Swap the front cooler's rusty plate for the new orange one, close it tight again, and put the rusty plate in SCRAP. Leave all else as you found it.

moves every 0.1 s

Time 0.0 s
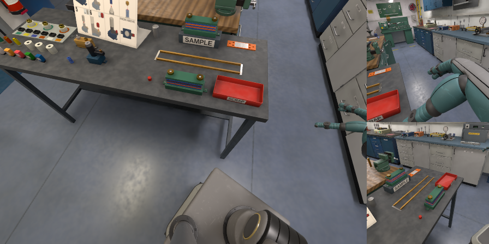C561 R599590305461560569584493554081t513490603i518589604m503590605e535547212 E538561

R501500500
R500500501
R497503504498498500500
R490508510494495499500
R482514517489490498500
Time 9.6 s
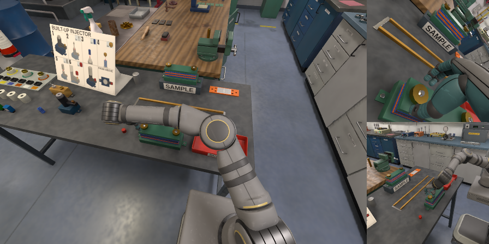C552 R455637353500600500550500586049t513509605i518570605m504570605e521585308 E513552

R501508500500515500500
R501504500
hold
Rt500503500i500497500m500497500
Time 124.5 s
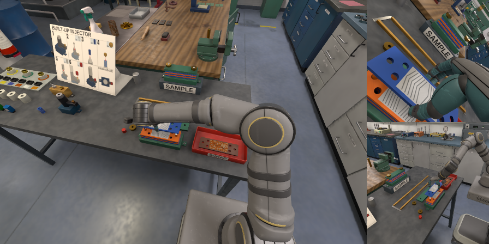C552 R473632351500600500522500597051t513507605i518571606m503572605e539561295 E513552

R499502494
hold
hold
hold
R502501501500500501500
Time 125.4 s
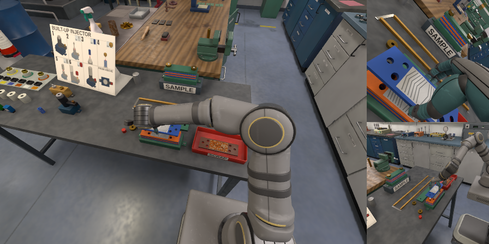C552 R473634349499600499523501597051t513507605i518571605m503572605e539561295 E513552

R501506500
R501504500
hold
hold
hold
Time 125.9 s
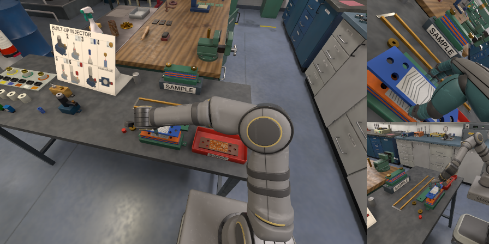C552 R473636349499600499522501597051t513507605i518571605m503572605e539562296 E513552

R501506501498500499500
R500513501496500497500
R500517501496500497500e496513512
R500516501
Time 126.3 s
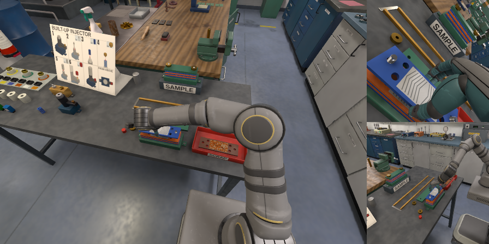C552 R473640349502600495523504597051t513507605i518571606m503572605e538564298 E513552

R501510500
hold
R501502500
hold
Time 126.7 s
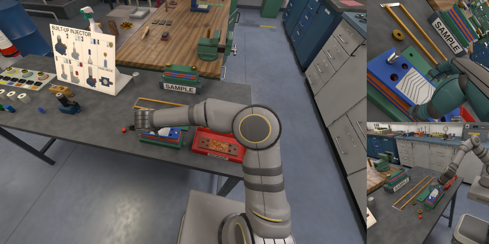C552 R473642350502600495523504597051t512507605i518571606m503571605e537566300 E513552

hold
R501494500
R501489500
R501489500
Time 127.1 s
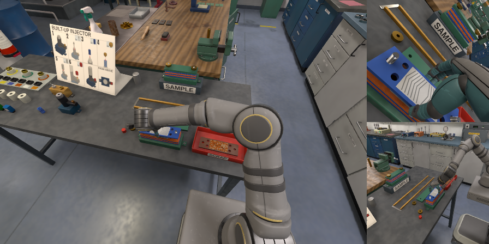C552 R473640350502600495523504597051t512507605i518571606m503571605e538565299 E513552

hold
hold
hold
R501499500499500501500
R501500501
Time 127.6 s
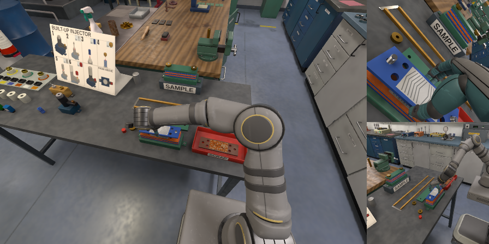C552 R473640349501600495522505597051t512507605i518571606m503571605e538565299 E513552

R501502501
R501504501
R501506500
R501506500
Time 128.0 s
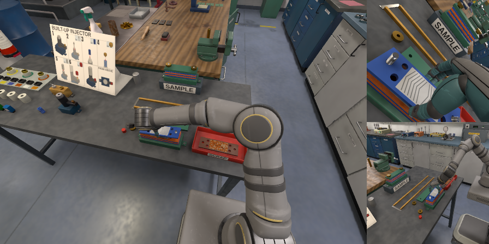C552 R473641350501600494523505597051t512507605i518571606m503571605e538565299 E513552

R501504500
hold
hold
hold
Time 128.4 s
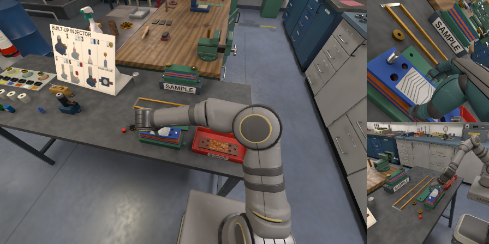C552 R473642350501600494523505597051t512507605i518571606m503571605e538566300 E513552

hold
R501494500
R501490500
R501490500
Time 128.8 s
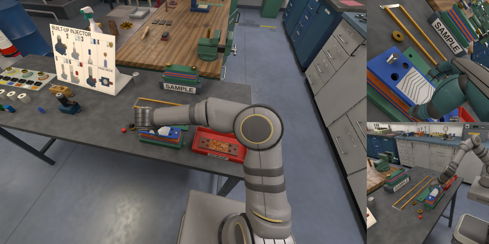C552 R473640350501600494522505597051t512507605i518571606m503571605e538565299 E513552

hold
hold
hold
hold
R501499500500500499500
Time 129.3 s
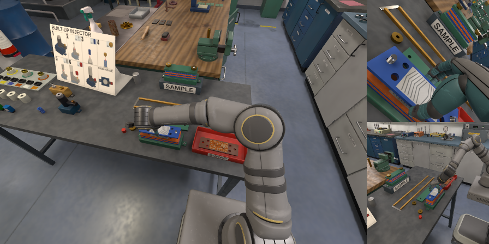C552 R473640350501600494522505597051t512507605i518571606m503571605e538565299 E513552

R501501501
R501504501
R501506500
R501507500
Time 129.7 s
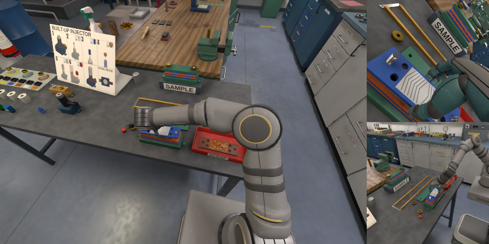C552 R473641350502600494523505597051t512507605i518571606m503571605e537565299 E513552

hold
hold
hold
hold
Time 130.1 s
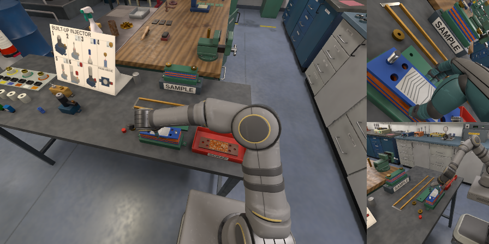C552 R473642350502600494523505597051t512507605i518571606m503571605e537566299 E513552

hold
R501494500
R501489500
R501489500
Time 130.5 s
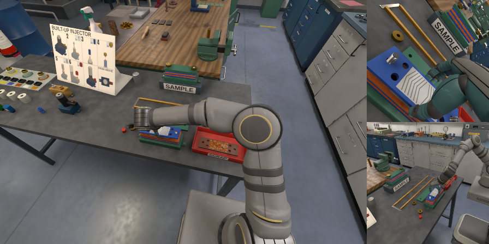C552 R473640350502600494522505597051t512507605i518571606m503571605e537565299 E513552

hold
hold
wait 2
R501500500500500501500
R501502501
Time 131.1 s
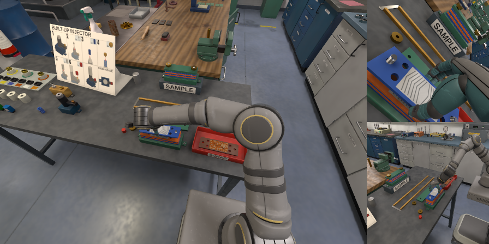C552 R473640350502600494523505597051t512507605i518571606m503571605e537565298 E513552

R501505501
R501506501
R501507500
hold
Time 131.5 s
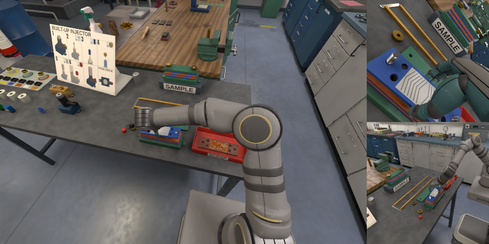C552 R473641350501600494523505597051t512507605i518571606m503571605e537565299 E513552

hold
hold
hold
hold
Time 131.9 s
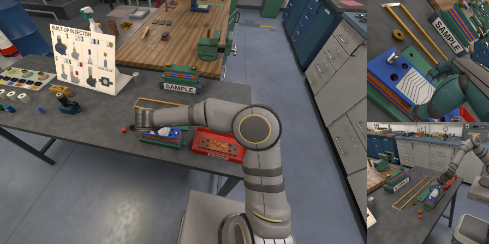C552 R473642350501600494523505597051t512507605i518571606m503571605e537565299 E513552

R501494500
R501490500
R501490500
hold
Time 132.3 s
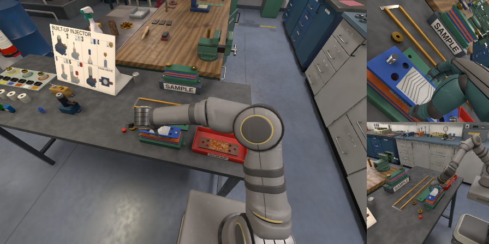C552 R473640350501600494522505597051t512507605i518571606m503571605e537564298 E513552

hold
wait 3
R501501501500500499500
R501504501
R501506501e500505505
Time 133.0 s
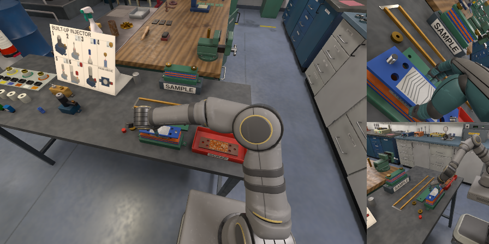C552 R473640350502600494523505597051t512507605i518571606m503571605e537565299 E513552

R501507500
hold
hold
hold
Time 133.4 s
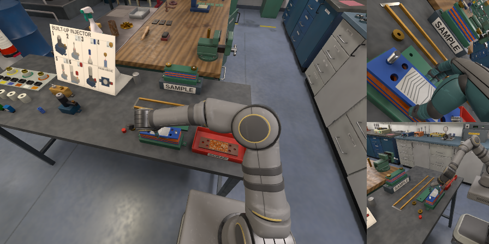C552 R473642350502600494523505597051t512507605i518571606m503571605e537566300 E513552

hold
R501494500
R501489500
hold
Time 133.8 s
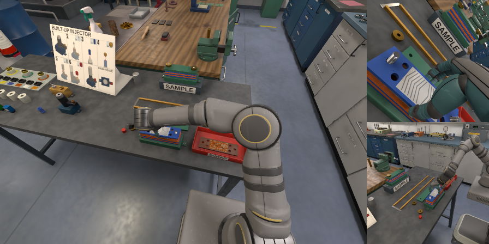C552 R473642350502600494523505597051t512507605i518571606m503571605e537565299 E513552

R501494500
hold
hold
hold
R501499500500500501500
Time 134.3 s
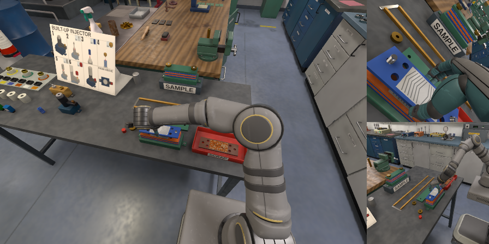C552 R473640350502600494523505597051t512507605i518571606m503571605e537565299 E513552

hold
R501502500
R501504501
R501506501
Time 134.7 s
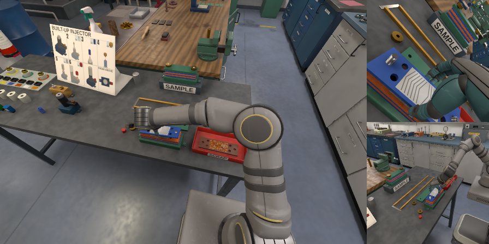C552 R473641350501600494523505597051t512507605i518571606m503571605e538565299 E513552

R501506500
hold
hold
hold
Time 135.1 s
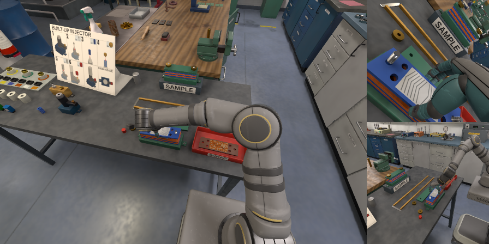C552 R473642350501600494523505597051t512507605i518571606m503571605e537566299 E513552

hold
hold
R501499500501500502500
R502499499502500504500
